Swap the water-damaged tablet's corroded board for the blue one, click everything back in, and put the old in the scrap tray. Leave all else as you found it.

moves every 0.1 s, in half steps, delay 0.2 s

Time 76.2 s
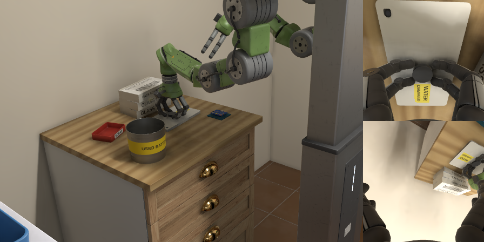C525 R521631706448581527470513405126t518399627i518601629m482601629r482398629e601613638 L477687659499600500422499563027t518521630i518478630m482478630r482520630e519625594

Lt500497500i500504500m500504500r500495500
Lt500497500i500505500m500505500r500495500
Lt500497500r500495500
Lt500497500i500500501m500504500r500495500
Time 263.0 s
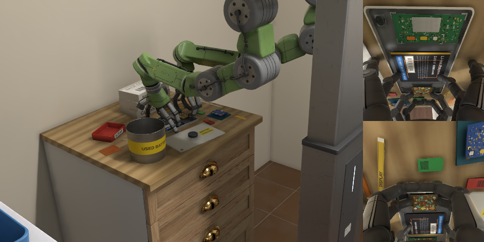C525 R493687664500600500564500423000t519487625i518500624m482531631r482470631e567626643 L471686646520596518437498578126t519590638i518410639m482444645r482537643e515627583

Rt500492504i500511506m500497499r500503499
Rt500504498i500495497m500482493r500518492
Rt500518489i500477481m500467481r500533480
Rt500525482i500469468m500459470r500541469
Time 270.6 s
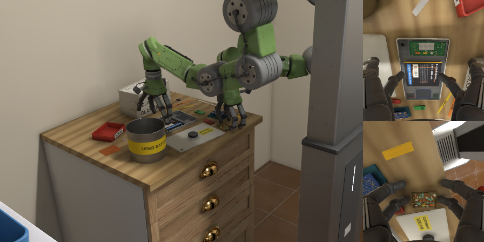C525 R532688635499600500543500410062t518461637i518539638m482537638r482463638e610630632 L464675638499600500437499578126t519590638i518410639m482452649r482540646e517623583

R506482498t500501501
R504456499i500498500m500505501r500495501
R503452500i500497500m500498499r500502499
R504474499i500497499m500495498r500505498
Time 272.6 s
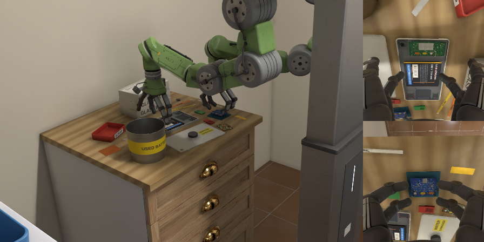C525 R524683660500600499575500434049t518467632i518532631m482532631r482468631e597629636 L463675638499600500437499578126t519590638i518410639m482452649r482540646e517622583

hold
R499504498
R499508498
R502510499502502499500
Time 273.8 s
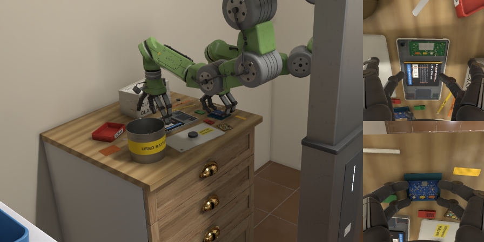C525 R523687659500600500574500433050t518467632i518533631m482533631r482467631e597630636 L463675638499600500437499578126t519590638i518410639m482452649r482540646e517622583

Ri500495499
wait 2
Rt500504499i500497499m500494499r500506499
Rt500505498i500496499m500493498r500508498
hold
Ri500495498r500506498
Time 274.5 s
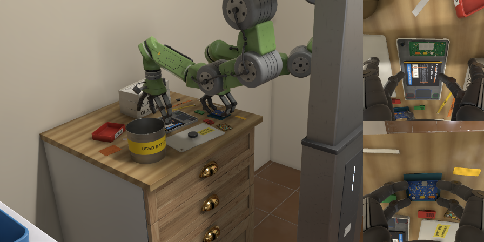C525 R523687659500600500574500433047t518468632i518530631m482532631r482468631e597630636 L464675638499600500437499578126t519590638i518410639m482452649r482540646e517622583

Rr500505499
hold
R503500500
hold
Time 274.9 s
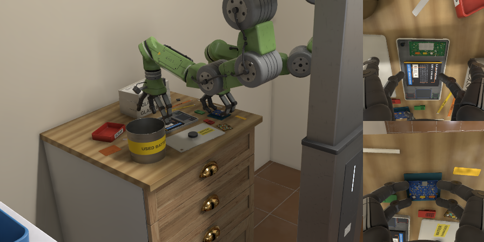C525 R523687659500600500574500433047t518468631i518531631m482531630r482469631e597630636 L464675638499600500437499578126t519590638i518410639m482452649r482540646e517622583

R502498499
R502492499
R502484499t500505499i500493498m500494499r500505499
R502482499t500506498i500492497m500493498r500506498
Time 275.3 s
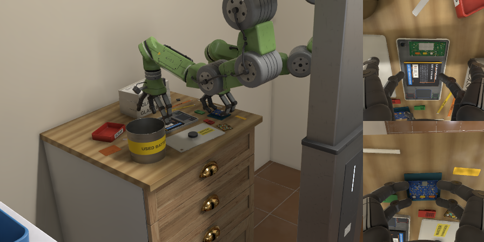C525 R523686659500600500574500433047t518468631i518531631m482531631r482470631e597630636 L463675638499600500437499578126t519590638i518410639m482452649r482540646e517622583

Ri500491497r500507498
Rt500507497i500490496m500492497r500508497
R502498499m500491497r500509497
Rt500508498i500488496m500490497r500510497
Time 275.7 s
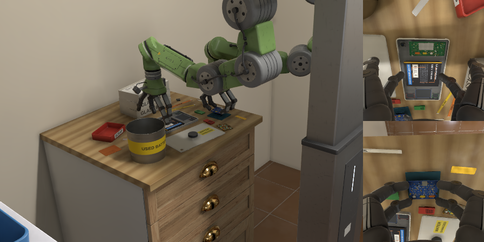C525 R523684659500600500574500433047t518468631i518531631m482531631r482470631e596629636 L464675638499600500437499578126t519590638i518410639m482452649r482540646e517622583

R482498499500502500500t500509497i500488495m500489496r500511496
R447498500500506500500i500487495m500488496r500512496
R419498499500510500500t500510496i500486494m500487495r500513495
R408498497500510500500
R405498497501510502500t500511496i500484494m500485495r500514495
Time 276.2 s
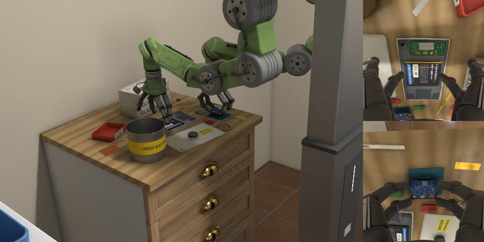C525 R517684659501600500572500431047t518468631i518531631m482531631r482470631e587628638 L464675638499600500437499578126t519590638i518410639m482452649r482540646e517622583

R402498496500510503500t500512496i500483493m500484495r500515494
R409502496500508503500
R423508498500508503500t500513495i500481492m500482493r500517493
R450510500501506502500
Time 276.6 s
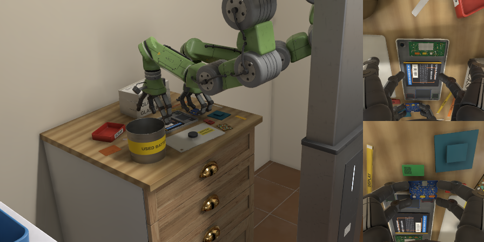C525 R494684659501600500567499425047t518468631i518531631m482531631r482470631e569623641 L463675638499600500437499578126t519590638i518410639m482452649r482540646e517622583

R479506498t500514494i500480491m500481492r500519492
hold
Rt500515494i500478490m500479491r500520491
R503498500500500503500
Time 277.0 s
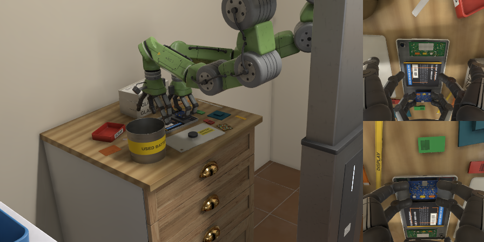C525 R487686659501600500565499424047t518468631i518531631m482531631r482470631e562621642 L463675638499600500437499578126t519590638i518410639m482452649r482540646e517622583

Rt500516493i500477488m500477490r500522490
hold
R503500500
R504502499500502500500
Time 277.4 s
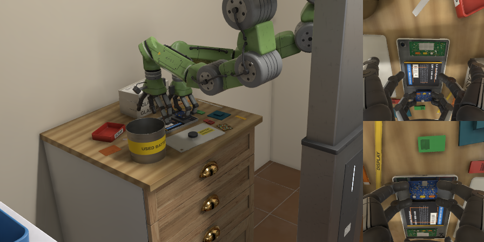C525 R487686659500600500565500424047t518468631i518531631m482531631r482470631e563622642 L464675638499600500437499578126t519590638i518410639m482452649r482540646e517622583

R507504500
R507506500500502500500
R506504501
R503504500
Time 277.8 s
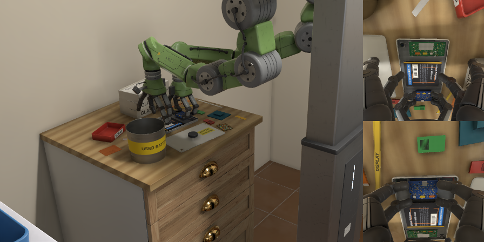C525 R488687659500600500564500423047t518468631i518531631m482531631r482470631e563622642 L463675638499600500437499578126t519590638i518410639m482452649r482540646e517622583

hold
R502504499
hold
hold
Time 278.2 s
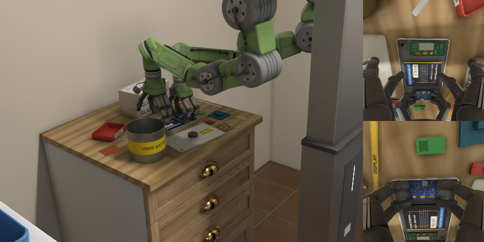C525 R488688659500600500564500423047t518468631i518531631m482531631r482470631e563623642 L463675638499600500437499578126t519590638i518410639m482452649r482540646e517622583

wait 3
R503498500
hold
hold
Rt500513495i500481492m500482493r500517493
Rt500504498i500493498m500494498r500506498
Rt500499501i500501500m500501500r500499500
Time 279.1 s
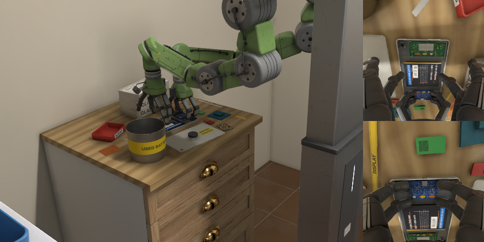C525 R488688659500600500564500423047t518468631i518531631m482531631r482470631e563623642 L463675638499600500437499578126t519590638i518410639m482452649r482540646e517622583

hold
Rt500497504i500503502m500502502r500497501
Rt500499501m500502502
Rt500500501
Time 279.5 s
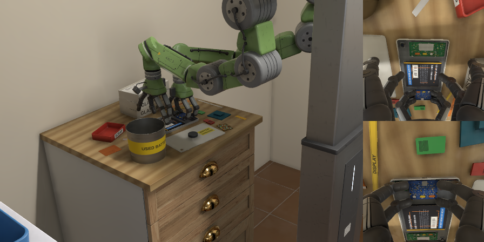C525 R488688659500600500564500423049t518467633i518531631m482532631r482469631e563623642 L463675638499600500437499578126t519590638i518410639m482452649r482540646e517622583

Rt500501499
R503498500t500500501
R503494500t500499500
R502492499t500499500
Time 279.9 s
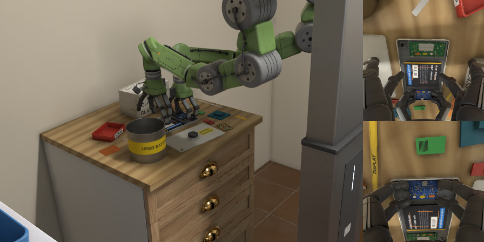C525 R488688659500600500564500423051t518467634i518533633m482533633r482467632e563623642 L463675638499600500437499578126t519590638i518410639m482452649r482540646e517622583

R502490499i500501501m500501501r500498502
R502490499
R503490500m500501501r500499502
R503488500
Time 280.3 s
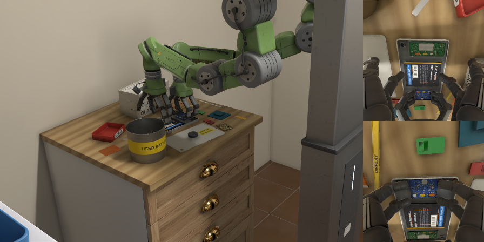C525 R488686659500600500564500423052t518466633i518534633m482534633r482466633e563622642 L463675638499600500437499578126t519590638i518410639m482452649r482540646e517622583

R503482500
R502478499
R503484498
hold
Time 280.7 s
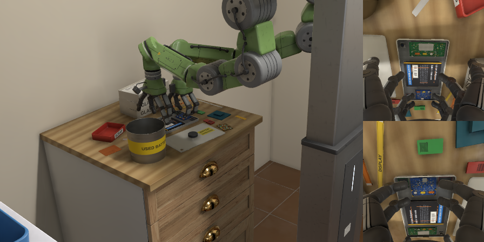C525 R488683659500600500564500423053t518466633i518534633m482534634r482466634e563621642 L463675638499600500437499578126t519590638i518410639m482452649r482540646e517622583

hold
R503498500
Rt501500500 Lt500498502i500501500
Lt500480511i500511506m500505502r500495503
Lt500446519i500529514m500518506r500487507
Lt500415512i500561517m500531507r500476509
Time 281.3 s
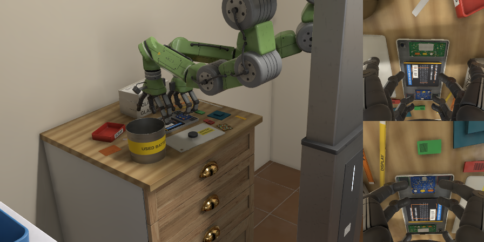C525 R488682659500600500564500423052t519466633i518534633m482534634r482466634e564621642 L463675638499600500437499578126t519586641i518412640m482452649r482539646e517622583

Lt500399489i500570512m500533505r500475507
Lt500417474m500523502
hold
Lt500483489i500512499m500508499
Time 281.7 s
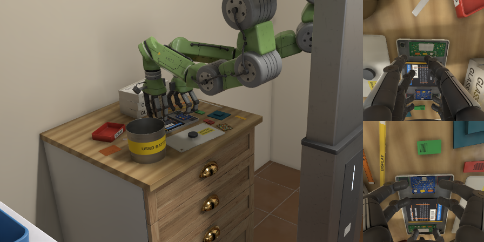C525 R488682659500600500564500423052t519466633i518534633m482534634r482466634e564621642 L463675638499600500437499578000t519480645i518470658m482484656r482515656e517622583

Lt498490492i500519496m500507496r500493497
Lt491504499i500525484m500509485r500492485
Lt487515502i500522465m500505467r500495467
Lt485521501i500518455m500496458r500504458
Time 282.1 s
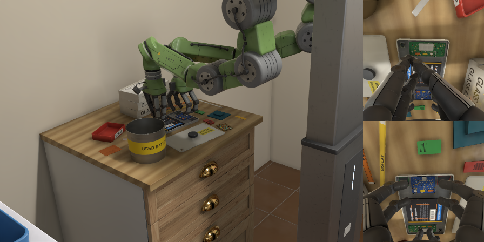C525 R488682659500600500564500423052t519466633i518534633m482534634r482466634e564621642 L463675638499600500437499578000t515481645i518474654m482494649r482506649e517622583

Lt489520502i500510461m500495465r500505465
Lt495509500i500499478m500498481r500503483
Lt497504500m500496497r500504497
Lt499500500i500499497m500498498r500502497
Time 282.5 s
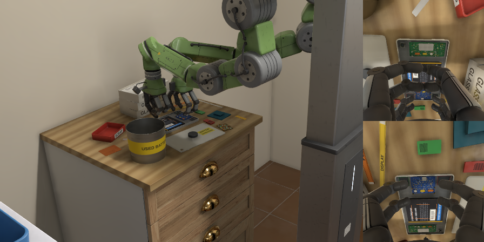C525 R488682659500600500564500423052t519466633i518534633m482534634r482466634e564621642 L463675638499600500437499578000t501501646i518488611m482491610r482510611e517622583

R505496504 L508500504m500498498
R523484518498500504500 L535506526t500498499
R542470536493500508500 L564514552t500499500r500500499
R555460549491502512500 L582516566
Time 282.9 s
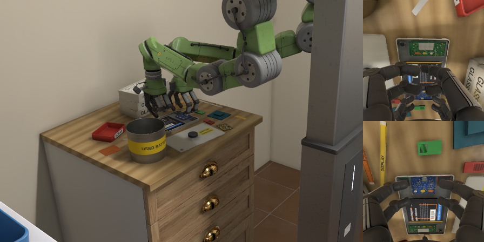C525 R491680661499600499564500423052t519466633i518534633m482534634r482466634e565621643 L467676642499600500437500578000t500500646i518488609m482489609r482511608e518622584

R559460551491502512500 L586516571i500501499
R557462549492500509500 L585516569
R551464544493500508500 L577516562
R532476529495500504500 L547510539
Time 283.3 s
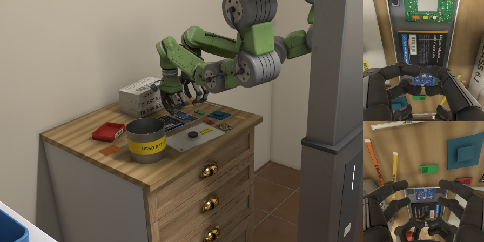C525 R502672672491599493563500423052t519466633i518534633m482534634r482466634e576622645 L485680656499600500437500578000t500500646i518488608m482489608r482511608e523623588

R512490509498500501500 L518504514
hold
hold
hold
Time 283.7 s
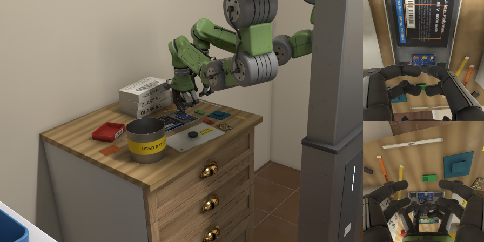C525 R504670674489599491563500422052t519466633i518534633m482534634r482466634e579622646 L489681660499600500437500578000t500500646i518489608m482489608r482511608e524622591

hold
R503500500
L502498499
hold
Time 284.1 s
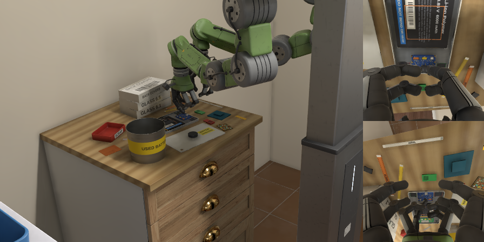C525 R504670674489599491563500422052t519466633i518534633m482534634r482466634e579622646 L489681660499600500437499578000t500500646i518489608m482489608r482511608e524622591

hold
L500506497
L500514497
L502516499
L502512499
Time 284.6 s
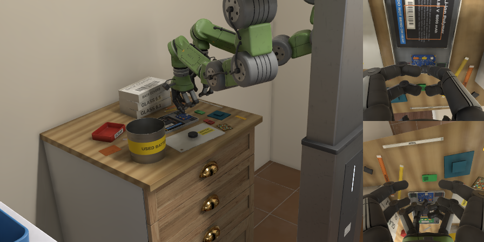C525 R504670674489599491563500422052t519466633i518534633m482534634r482466634e579622646 L488683660499600500437499578000t500500646i518489608m482489608r482511608e524623591

L503508498
L503510498t500500501
L503514498
L504516495
